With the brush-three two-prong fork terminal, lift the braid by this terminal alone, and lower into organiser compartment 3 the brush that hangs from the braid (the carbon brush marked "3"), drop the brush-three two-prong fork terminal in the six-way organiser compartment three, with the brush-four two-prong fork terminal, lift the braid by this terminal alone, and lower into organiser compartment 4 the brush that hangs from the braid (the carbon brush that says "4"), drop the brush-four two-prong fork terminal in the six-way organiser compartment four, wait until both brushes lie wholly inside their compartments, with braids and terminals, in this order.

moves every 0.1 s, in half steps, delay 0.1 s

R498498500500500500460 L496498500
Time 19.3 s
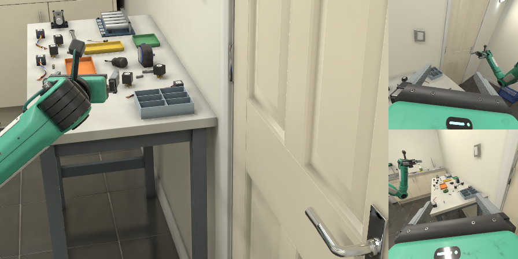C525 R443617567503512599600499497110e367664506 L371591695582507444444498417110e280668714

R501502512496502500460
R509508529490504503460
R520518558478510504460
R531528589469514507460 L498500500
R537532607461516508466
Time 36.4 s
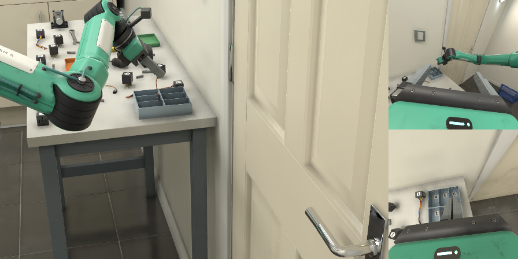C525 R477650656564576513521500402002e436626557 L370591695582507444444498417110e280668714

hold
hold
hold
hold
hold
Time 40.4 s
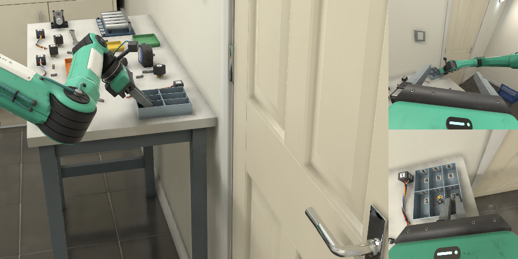C525 R467669655564576512518500402012e434631555 L370591695582507444444498417110e280668714

R503474508510538519500e522460542
R505488512512548523488e517468549
R505496514515552525500e507484550
R503500514515550525500e505484546
R503500514515550525500e502488544
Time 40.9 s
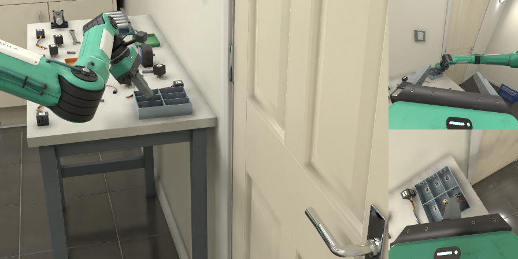C525 R468665658549587498477511403000e437624567 L370592695582507444444498417110e280667714

R506498516517552524500e496500543
R504500516517552526500
R502500518515552527500
R502500518515550525500
R504498518515550525500
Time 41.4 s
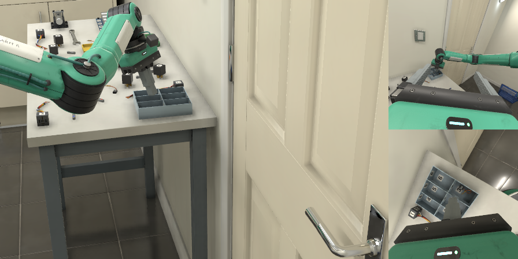C525 R469666663524597493432511427000e435625577 L370591695582507444444498417110e280667714

R504498518517550524500
R504498518514548523500
R501498514510536517500
R501496510507522511500
R500496502505510506500
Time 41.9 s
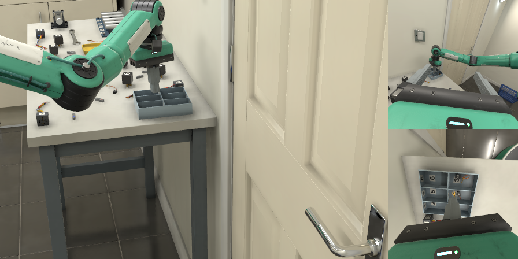C525 R470666667502600498408501460000e433626583 L370591695582507444444498417110e280668714

R498496500502504502500
R498498498
hold
hold
R500502498500498498500
R498508496498494498500
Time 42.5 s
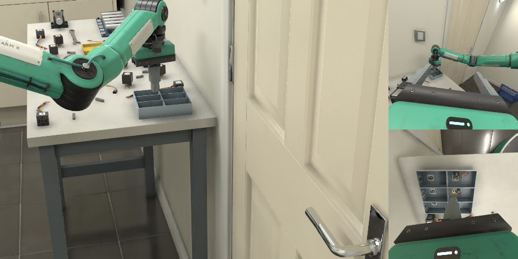C525 R470666668500600500407500463000e433626583 L370591695582507444444498417110e280668714

R498518496494490499500
R498528496494488497500
R498530496501490488500
R496528496506496483500
R498518496509498485500
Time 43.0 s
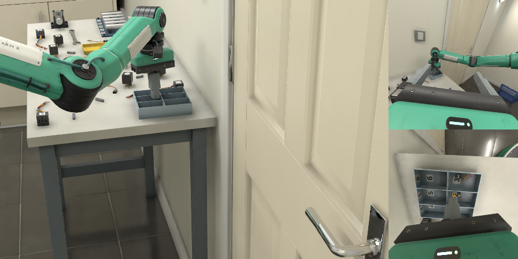C525 R470672667507600498411505456000e432629581 L370592695582507444444498417110e280668714

R500510498505500489500
hold
R498502498502500498500
hold
hold
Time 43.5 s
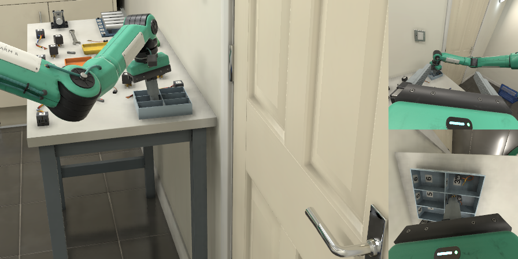C525 R470675667513599501411512456000e432631578 L370592695582507444444498417110e280668714

hold
hold
R502502500
R502508498
hold
hold
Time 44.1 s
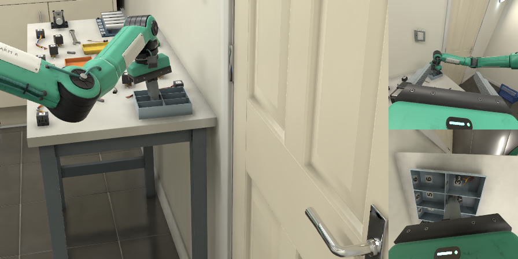C525 R471676667513599501411512456000e432631578 L370591695582507444444498417110e280668714

R496498496
R491500495
R489500495
R489498495498500502500
R498498496493500513500
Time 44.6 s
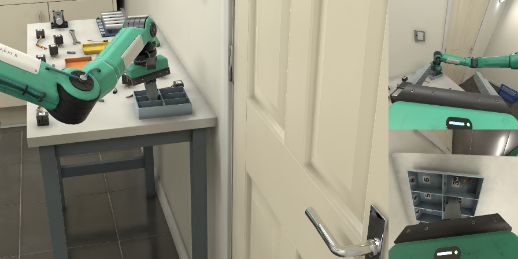C525 R469676666513599501411512456000e432632577 L370591695582507444444498417110e280668714

R504498500490500521500
R504498502491502515500
R500498502497500506514
R498498498500500500512
hold
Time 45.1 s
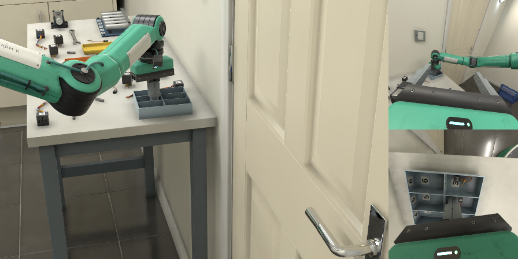C525 R470676666502600496410500455014e432629583 L370592695582507444444498417110e280668714

hold
hold
R498498498500500500497
hold
hold
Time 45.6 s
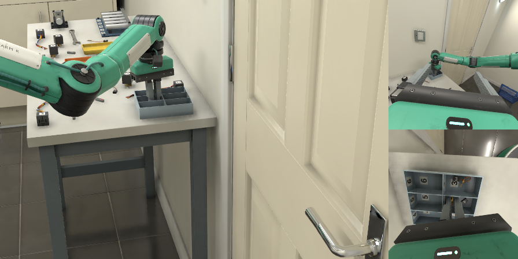C525 R470676666502600496410500456008e432630583 L370591695582507444444498417110e280668714

hold
hold
R502498500
R504498502
R502500502
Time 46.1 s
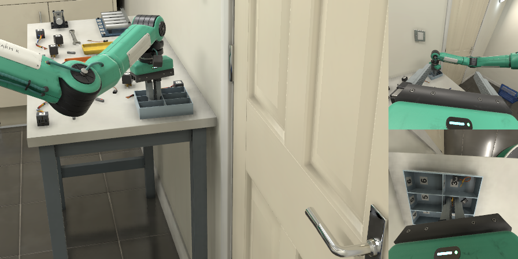C525 R470676666502600496410500456008e432629583 L370591695582507444444498417110e280668714

R500502500
R498504498
R498504498
hold
hold
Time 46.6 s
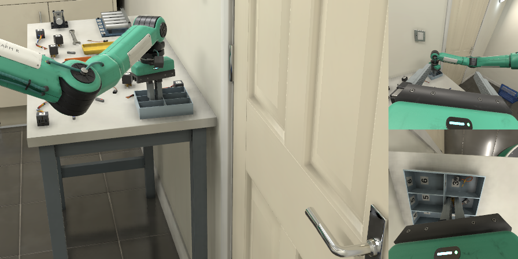C525 R470677667502600496410500456008e432629583 L370591695582507444444498417110e280667714

hold
hold
hold
R498498498
R498496498500502500500
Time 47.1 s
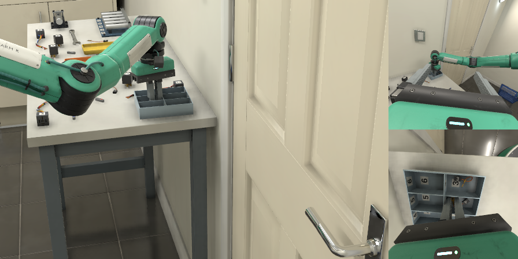C525 R470677667502600496410500456008e432629583 L370591695582507444444498417110e280668714

R498494498500516500500
R498494498502530500500
R496498498502524500500
hold
R498502500
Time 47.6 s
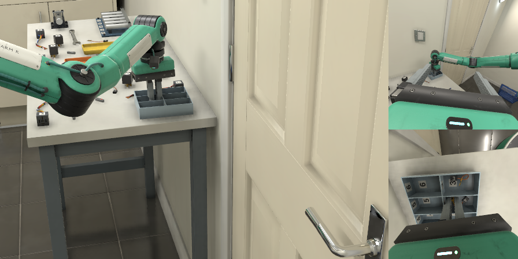C525 R470677667502600496405500470008e431630584 L370591695582507444444498417110e280668714

R500506498
hold
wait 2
R498500498
R498498498
hold
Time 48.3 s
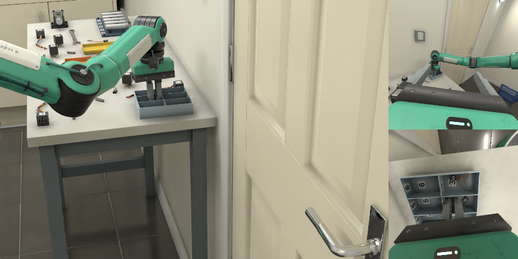C525 R470677667502600496405500470008e431630584 L370592695582507444444498417110e280668714

R498498498500500500503
R498498498500500500503
R498498498500500500496
hold
R498498496
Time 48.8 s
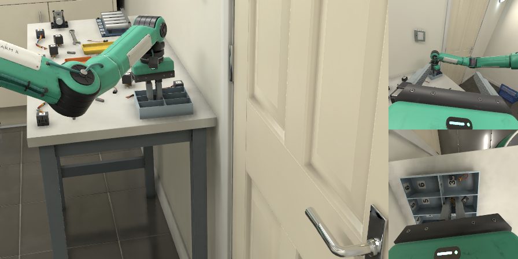C525 R470677667501600496405500470004e431630584 L370591695582507444444498417110e280668714

R498500496
R498504498
hold
hold
hold
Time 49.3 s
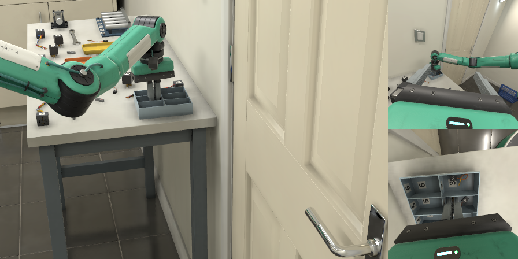C525 R470677666502600496405500470004e431630584 L370591695582507444444498417110e280667714

R498504498500500500497
hold
hold
hold
R498502498
R498496498500500500505
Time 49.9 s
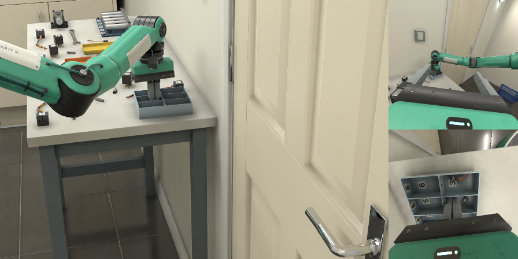C525 R470677667502600496405501470002e431630583 L370591695582507444444498417110e280668714

R498484500
R498470500
R498462500500500500490
R498458500500500500497
R498460500
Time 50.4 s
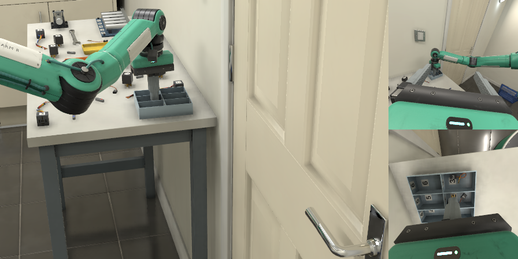C525 R470670667502600496405500470000e432628584 L370591695582507444444498417110e280667714

R498476500
hold
hold
hold
hold
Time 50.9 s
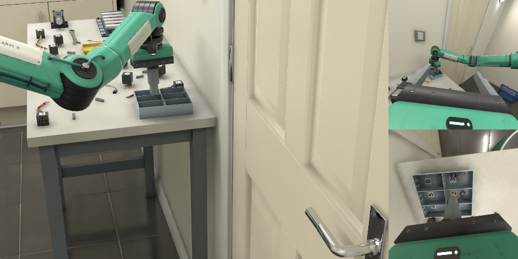C525 R470667667502600496405500470000e433627584 L370591695582507444444498417110e280668714

hold
hold
hold
hold
hold
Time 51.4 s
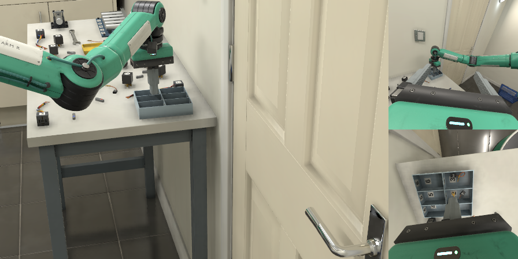C525 R470667667502600496405500470000e433627584 L370591695582507444444498417110e280668714

hold
R498504498496502498512
R498514498494502499500
R498524498492502499500
R500530498494502499496
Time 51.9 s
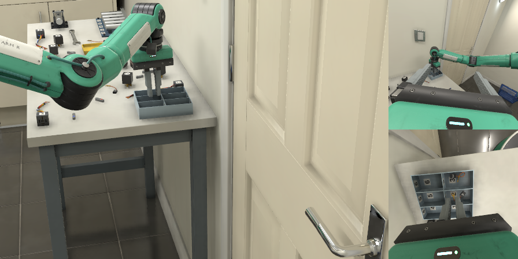C525 R469671667502600492404500471012e432627586 L370591695582507444444498417110e280668714

R500522498496502498500
R498514498
R498506498
hold
hold
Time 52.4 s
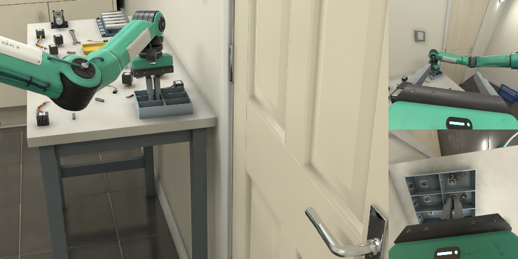C525 R469674667503599490404500472006e432628587 L370591695582507444444498417110e280668714

hold
hold
R498502498
R498506496
R500508496
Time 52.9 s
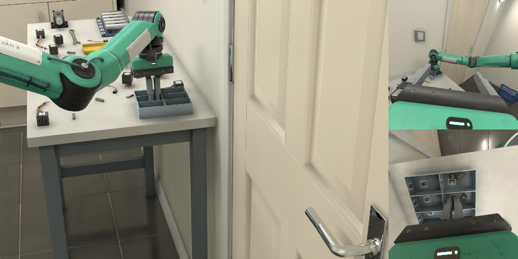C525 R469675667503599490404500472006e431628587 L370591695582507444444498417110e280668714

R500508498
hold
R498502498
hold
R498498498500500500497
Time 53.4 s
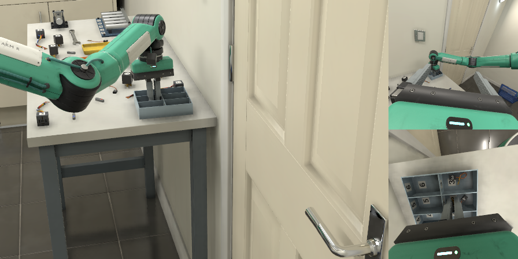C525 R470677667503599490404500472006e431629587 L370591695582507444444498417110e280668714

hold
hold
hold
hold
hold
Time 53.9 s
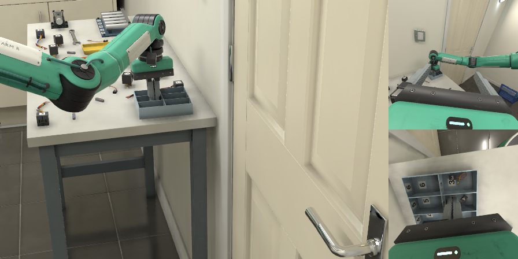C525 R469677667503599490404500472002e431629587 L370591695582507444444498417110e280668714

R500496498
R500492498
R498484496
R498476496
R498472496
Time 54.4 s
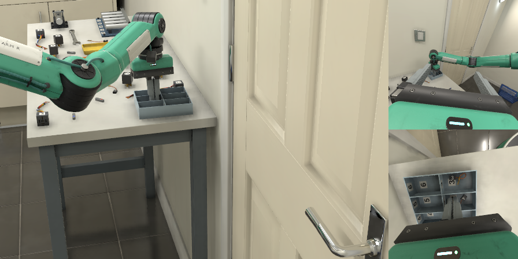C525 R469674667503599490404500472002e432628586 L370591695582507444444498417110e280668714

R498472496
R498472496
R500470496
R498466496
R498464496
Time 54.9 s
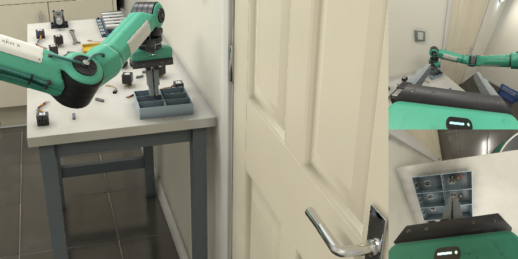C525 R469666666503599490404500472002e433625586 L370591695582507444444498417110e280668714

R495462494
R495462494
R498470496
R498482496
R498492496
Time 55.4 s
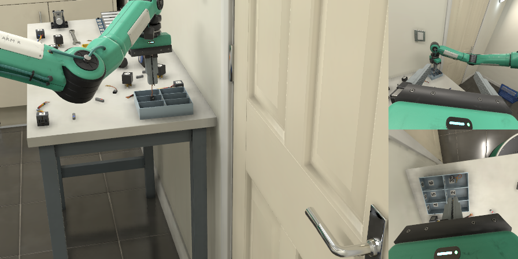C525 R469659665503599490404500472002e435622585 L370591695582507444444498417110e280668714

R498496498
hold
hold
hold
hold
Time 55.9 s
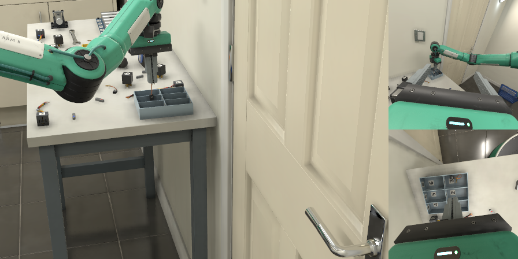C525 R469658665503599490404500472002e435622585 L370591695582507444444498417110e280668714

R500492500500492496500
R502484500495482492500e508480501
R506472501493470487500e516460500
R511466505490460483500e520446500
R515466507488452479500e520444500
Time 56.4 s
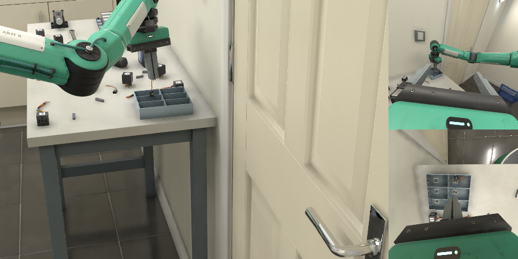C525 R470654666514598487412506452002e438615584 L370591695582507444444498417110e280667714

R517470508486450479500e514454503
R523478512486450479500e507470505
R528488515486450479500
R530494517488450479500
R532494517488450479500
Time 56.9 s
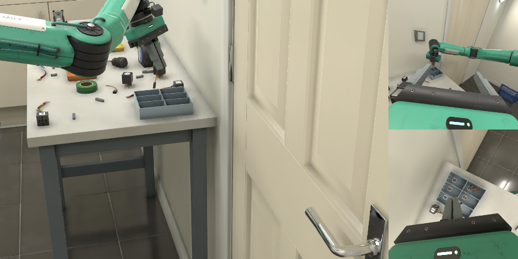C525 R477649670540591488446512417002e440607585 L370592695582507444444498417110e280667714

R532498517488450479500
R532500521488450479500
R530500523488450479500
R530500523488448479500
R528500521488450479500
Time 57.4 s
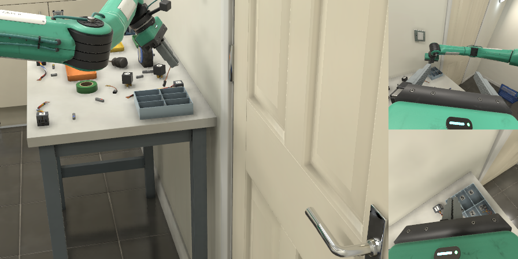C525 R486650676559581501492508401002e441604582 L370591695582507444444498417110e280667714

R526498519488454479500
R520498514490466485500
R511498509495478490500
R504498504
R502498500500496498500
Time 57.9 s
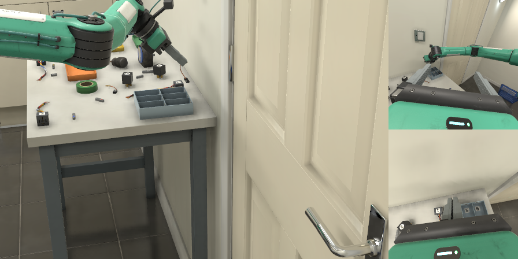C525 R491650680567573513519500402002e442603580 L370591695582507444444498417110e280667714

hold
hold
hold
hold
hold
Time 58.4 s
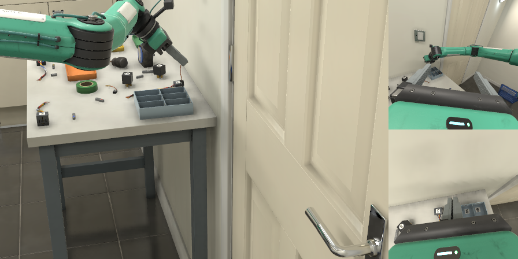C525 R491650680567573514520500402002e442603580 L370591695582507444444498417110e280667714

hold
hold
R498500498500498500500
R494506499
R490516497
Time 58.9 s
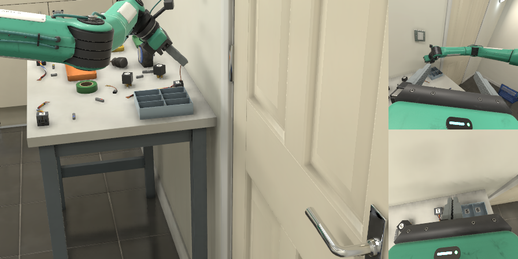C525 R491651680567573514521500402002e442603579 L370591695582507444444498417110e280667714

R491532495
R493546493
R489550495
R481546496
R476540498
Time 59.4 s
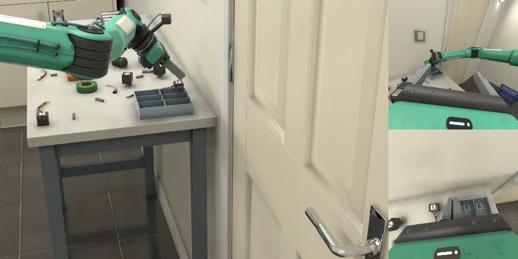C525 R488662679567573514521500402002e441609579 L370591695582507444444498417110e280667714

R472536499
R472536499
R476536498e495514507
R484528500
R490518499500500500514
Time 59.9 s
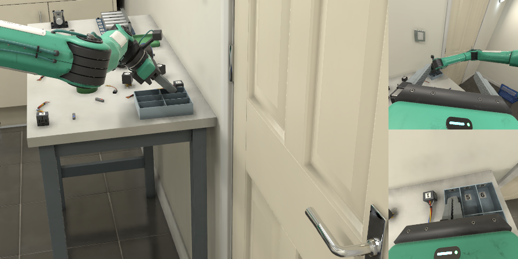C525 R482672679567573514521500402002e440613579 L370591695582507444444498417110e280668714

R494510499500500500510
hold
R498498498
hold
hold
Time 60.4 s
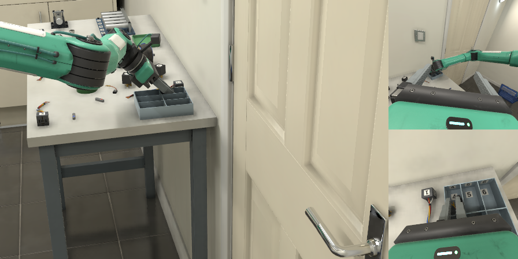C525 R482673679567573514521500402012e439614579 L370591695582507444444498417110e280667714

hold
hold
hold
hold
hold
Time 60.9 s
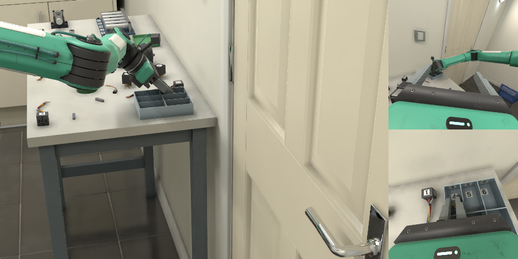C525 R482673679567573514521500402012e439614579 L370591695582507444444498417110e280667714

hold
hold
hold
hold
hold
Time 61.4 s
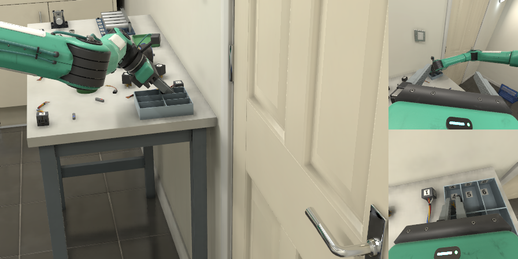C525 R482673679567573514521500402012e439614579 L370591695582507444444498417110e280667714

hold
hold
hold
hold
hold
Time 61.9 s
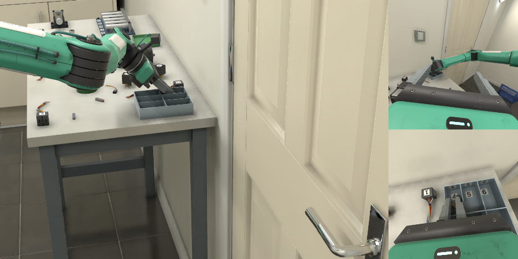C525 R482673679567573514521500402012e439614579 L370591695582507444444498417110e280667714

R498488498
R494474499
R488450497
R479432496
R469418491
